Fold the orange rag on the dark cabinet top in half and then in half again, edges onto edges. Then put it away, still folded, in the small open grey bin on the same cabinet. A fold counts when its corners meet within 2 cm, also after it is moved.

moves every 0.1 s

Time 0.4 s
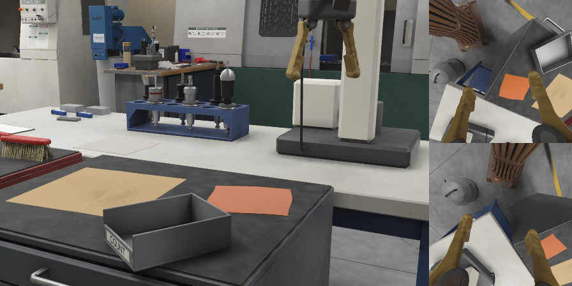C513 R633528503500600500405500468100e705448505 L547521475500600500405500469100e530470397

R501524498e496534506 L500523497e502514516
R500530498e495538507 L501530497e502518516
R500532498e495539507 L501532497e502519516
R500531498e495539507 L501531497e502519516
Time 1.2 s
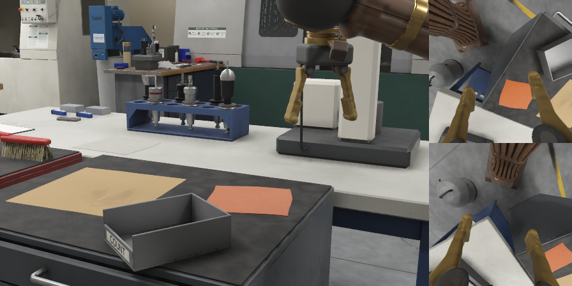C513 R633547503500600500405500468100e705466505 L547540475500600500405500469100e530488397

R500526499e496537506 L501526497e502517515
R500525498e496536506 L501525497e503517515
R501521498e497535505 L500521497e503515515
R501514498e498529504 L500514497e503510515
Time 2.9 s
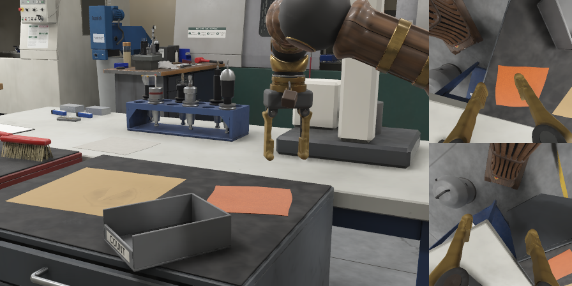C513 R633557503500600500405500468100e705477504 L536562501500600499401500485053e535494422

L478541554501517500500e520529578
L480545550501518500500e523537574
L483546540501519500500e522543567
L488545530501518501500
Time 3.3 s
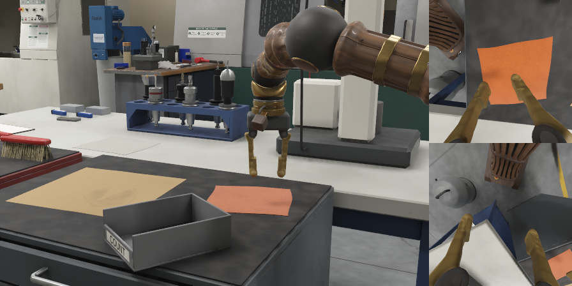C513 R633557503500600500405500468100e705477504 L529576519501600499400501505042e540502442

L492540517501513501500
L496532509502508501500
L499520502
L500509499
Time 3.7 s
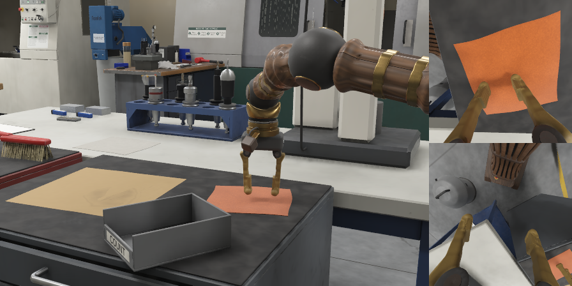C513 R633557503500600500405500468100e705477504 L527587524500600500401500517042e542509449

hold
L501499497500500500500
hold
hold
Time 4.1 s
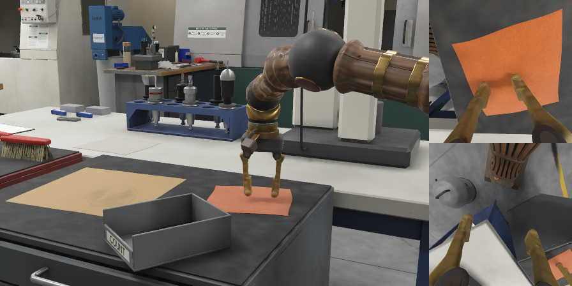C513 R633557503500600500405500468100e705477505 L527588524500600500402500517042e542510449

hold
L501502496
L500508495
L500511495500500501500
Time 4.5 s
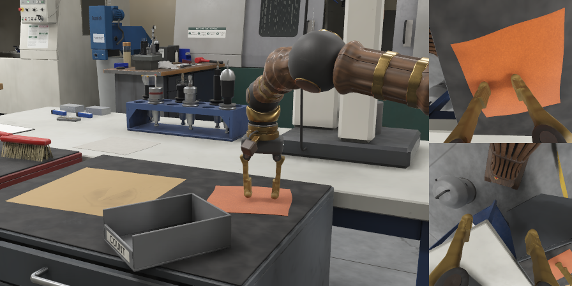C513 R633557503500600500405500468100e705477505 L527590524500600500402500517042e542510449

L500510495
L501506496
hold
L502504493
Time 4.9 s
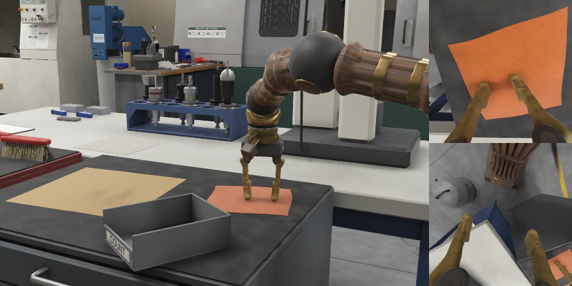C513 R633557502500600500405500468100e705477505 L527591524500600500402500517041e542511449

L503503487499503501500
L504502480499506501500
L505502473500509501500
L505502469500511500500
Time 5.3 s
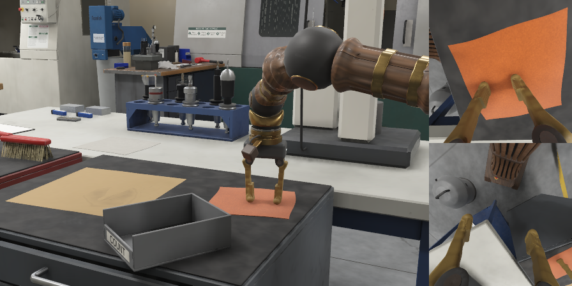C513 R633557503500600500405500468100e705477505 L528591520500600500403500523042e540509445

L506502467500512500500
L506502467499512500500
L506502467499512501500
L505502468499512501500
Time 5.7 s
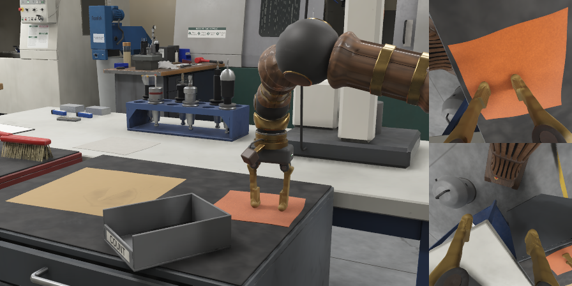C513 R633557503500600500405500468100e705477505 L530591509500600501407500537041e535506436

L505502472499510501500
L504502478499508500500
L502502486
hold
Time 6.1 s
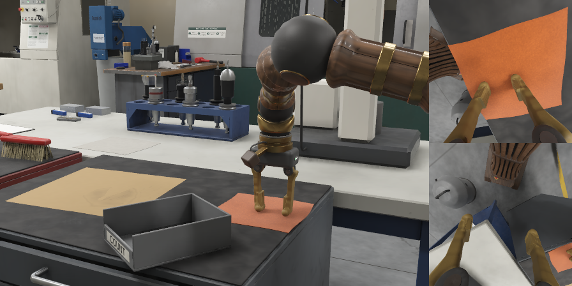C513 R633557503500600500405500468100e705477505 L531591504500600500410500545042e533506430

hold
L500502496500500501500
hold
hold
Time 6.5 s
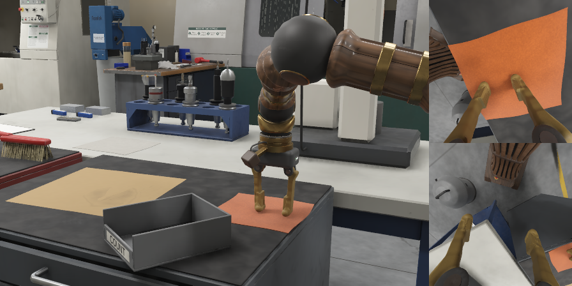C513 R633557503500600500405500468100e705477505 L531591504500600500411500545041e533506430

L500495497501500502500
L502491495501500504500
L511488491504500509500
L522488486506500514500
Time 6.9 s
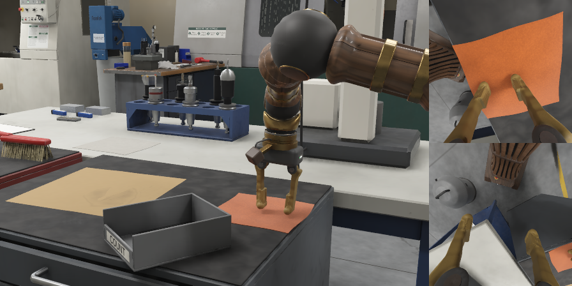C513 R633557503500600500405500468100e705477505 L533589503494600503411493545042e533504428

L530491483508500517500
L532496482508500517500
L525506485508500516500e507493515
L516515490507500514500e507501522
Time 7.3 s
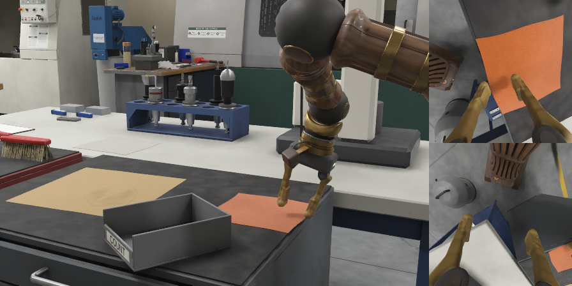C513 R633557503500600500405500468100e705477505 L542588498475596512414472544042e534498425

L506518495506499512500
L499517498505500509500
L497512499503500506500
L497508499502500505500
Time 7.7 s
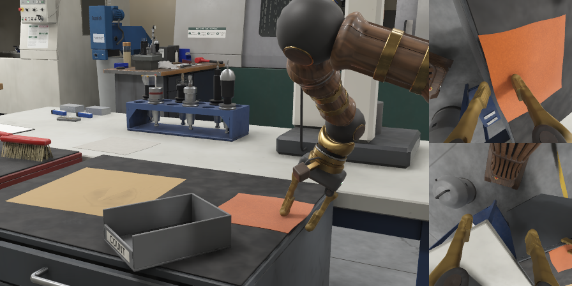C513 R633557503500600500405500468100e705478504 L542593498466592517418462542042e535499428

L499506498504500509500
L501507497506500515500
L502508496509500519500
L504508495510500521500
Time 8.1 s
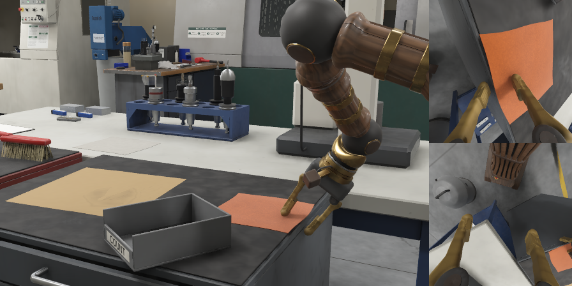C513 R633557503500600500405500468100e705478504 L542595498450583525426444538043e537499433

L505508494511500522500
L506507494511500522500e516521543
L506507495510500522500e518526545
L506507495510500522500
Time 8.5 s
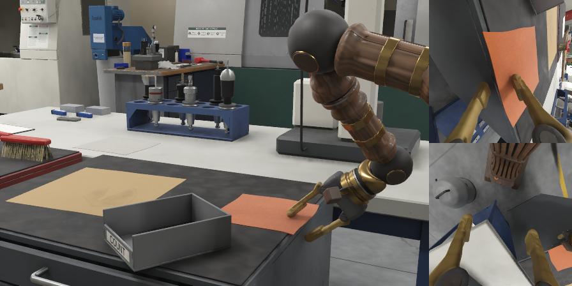C513 R633557503500600500405500468100e705478504 L544596497431563535443423529043e541503444

L506506495510500522500
L506505495510500521500e528527545
L504498496507500515500e526511535
L500490498e519496520
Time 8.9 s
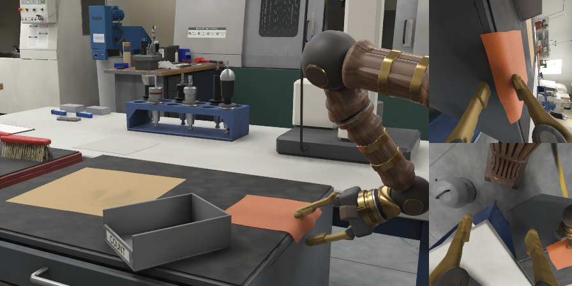C513 R633557503500600500405500468100e705477505 L545596496420543541462410520042e549510457

L500483498e509487506
L501480497
L503485497
hold
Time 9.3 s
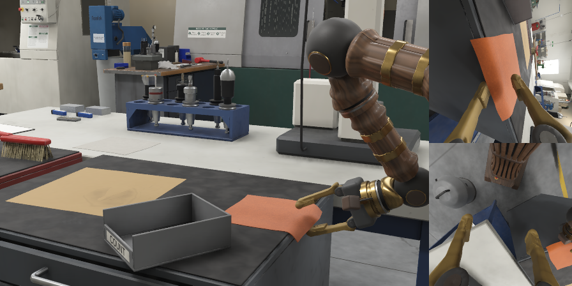C513 R633557503500600500405500468100e705477505 L545591496419542541463409519042e550505458

hold
L500499498500500500460
L500499498500500500460
L500499498500500500460
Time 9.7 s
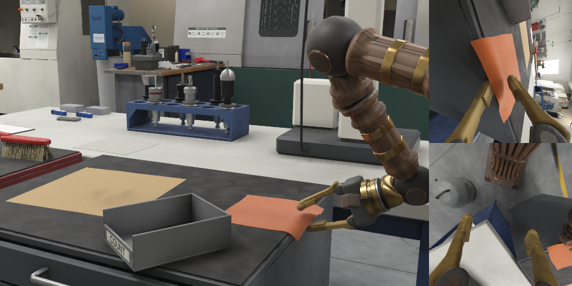C513 R633557503500600500405500468100e705477505 L545591496419542541463409519028e550505457

hold
hold
hold
hold
L500498499498500495500
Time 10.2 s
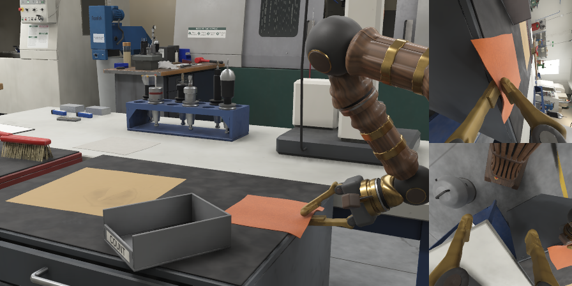C513 R633557503500600500405500468100e705477505 L545591496419542541462409519002e550505457

L500496499495500490500
L499493499493499485500
L499492499492500483500
L499491499491500481500
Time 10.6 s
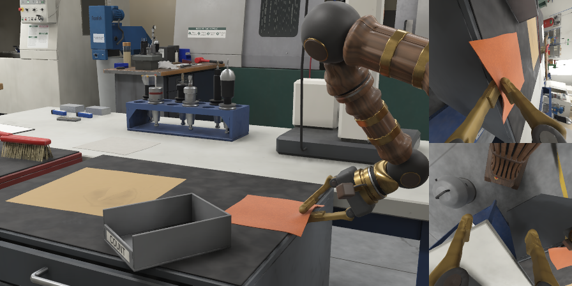C513 R633557503500600500405500468100e705477505 L545589496424553538453415524002e546498450

L499492499491500482500
L500493499494500486500
hold
hold
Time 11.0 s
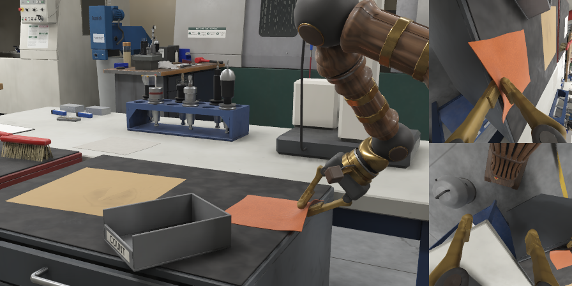C513 R633557503500600500405500468100e705477505 L545587496436570532437429531002e542493440

hold
hold
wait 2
L500499497
hold
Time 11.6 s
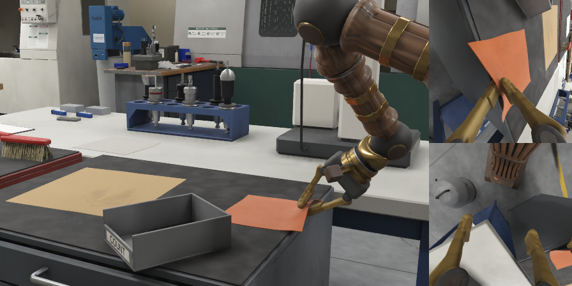C513 R633557503500600500405500468100e705477505 L545587496437570532437429531002e542493440

L500499496
hold
hold
hold
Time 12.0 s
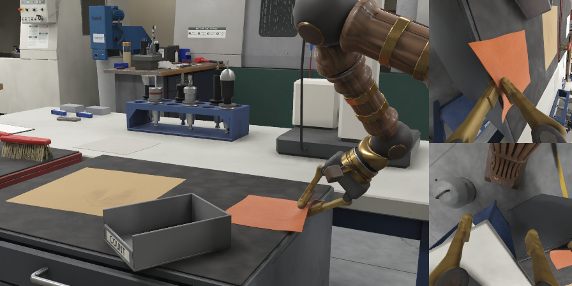C513 R633557503500600500405500468100e705477505 L545587496437570532437429531002e542493439

L500497498497500496500
L500495499495500491500e496499492
L499492499492500485500
L498491499491500482500
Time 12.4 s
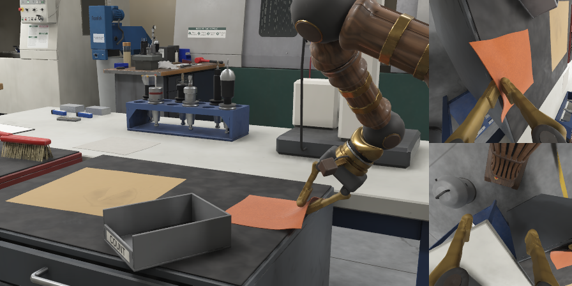C513 R633557503500600500405500468100e705477505 L544586496442577528432436535002e540491435

L497491500490500480500
L497491500490500479500
L496492501490500478500
L496492501490500478500
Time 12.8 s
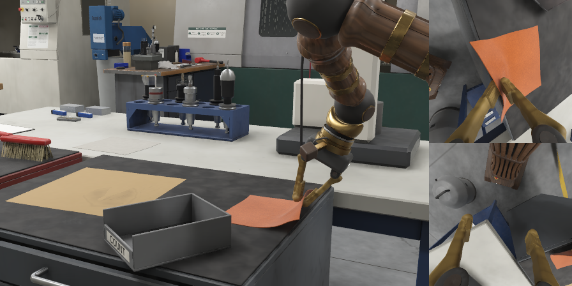C513 R633557503500600500405500468100e705477505 L543583497465592517418461542002e538490426

L495493501490500479500
L495494501490500479500
L494495501490500479500
L494496500490500479500
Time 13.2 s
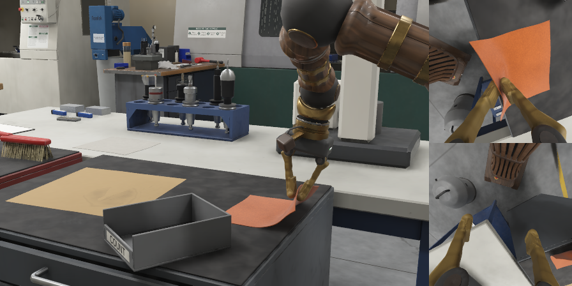C513 R633557503500600500405500468100e705477505 L541581498488599505411487544002e536493424

L493496501490500479500
L493497501490500479500
L491497502490499479500
L489498503490499479500
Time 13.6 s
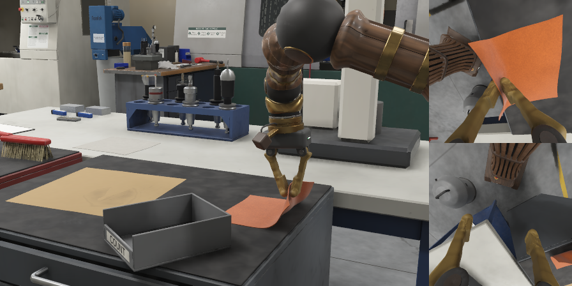C513 R633557503500600500405500468100e705477505 L538581499512599493411514544002e534498427

L485500504491499481500
L483503505492500483500
L481507505494500487500
L481510506496500491500
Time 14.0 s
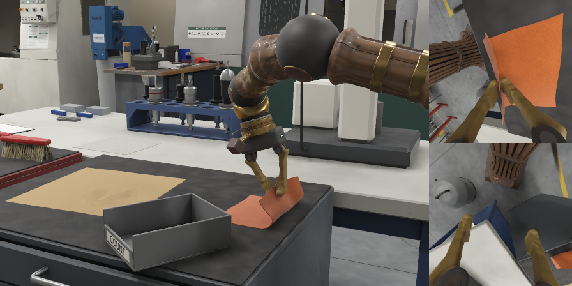C513 R633557503500600500405500468100e705477505 L532582502531594484416534541002e536505436

L481512506
L481513506
L480512506501500502500
L478510506502500504500
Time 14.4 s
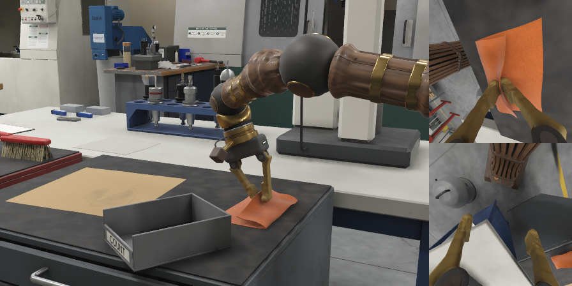C513 R633557503500600500405500468100e705477505 L525587505533593484417537541002e538512443

L477507507504500507500
L477505507506500509500
L480503506506500509500
L484501503505500508500
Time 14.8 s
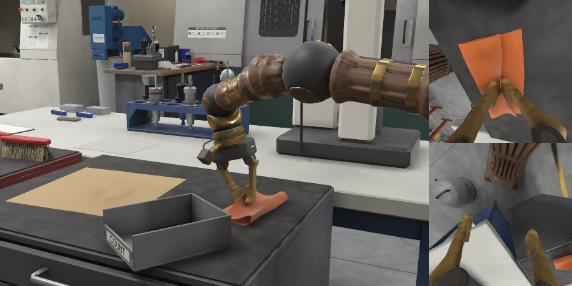C513 R633557503500600500405500468100e705477505 L517589509525596489414527543002e540514447

hold
L497498498
hold
hold
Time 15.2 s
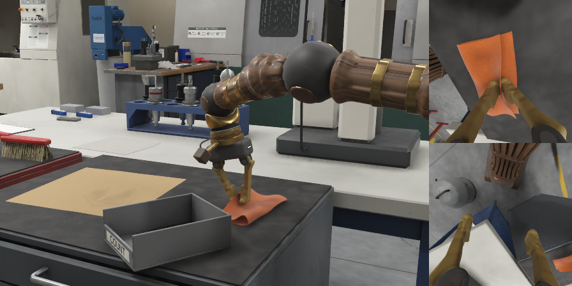C513 R633557503500600500405500468100e705477505 L515589510522597491413524544002e540514447

hold
hold
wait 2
L504498495
hold
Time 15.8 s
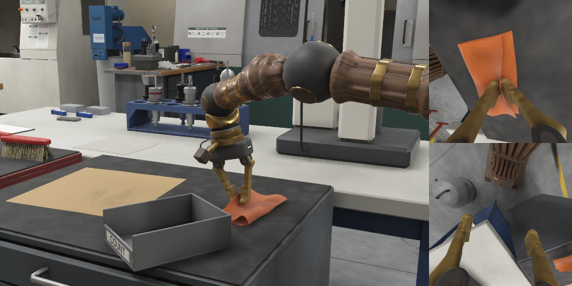C513 R633557503500600500405500468100e705477505 L515589510522597491413524544002e540514447

hold
hold
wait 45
L499498496502501502500
L496498498504502503500
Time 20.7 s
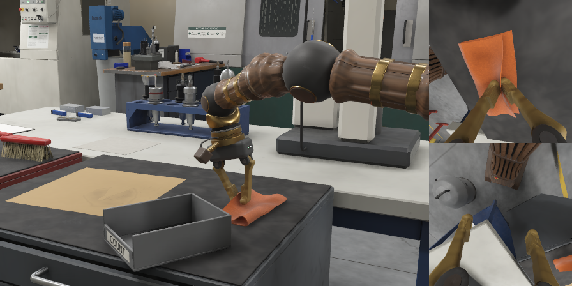C513 R633557503500600500405500468100e705477505 L515589510521597492413523545002e540514447

L493498499505503504500
L492498499505503504500
L495498498
hold
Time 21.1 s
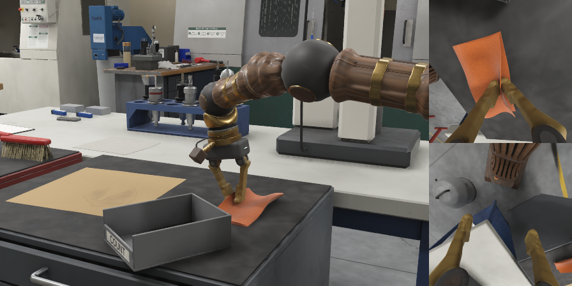C513 R633557503500600500405500468100e705477505 L512589512518598496414518548002e539514446

hold
L502498495500500501500
L502498495
hold
hold
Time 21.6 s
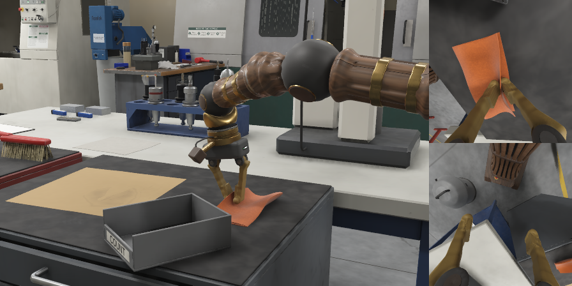C513 R633557503500600500405500468100e705477505 L512589512517598496414517549002e539514446

hold
hold
hold
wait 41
L503498495500500501512
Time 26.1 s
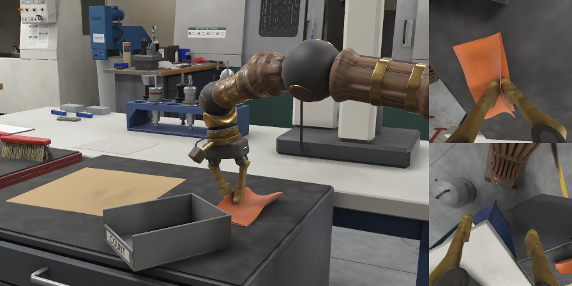C513 R633557503500600500405500468100e705477505 L512589512517598496414517548002e539514446

hold
hold
hold
L498496497501500503520
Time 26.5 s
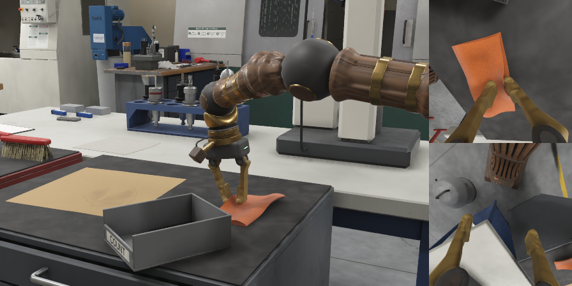C513 R633557503500600500405500468100e705477505 L512589512517598496414517549014e539513446

L491492500504500509500
L488487502505498512500
L491483500504494511500
L496480499501484507500e507502512
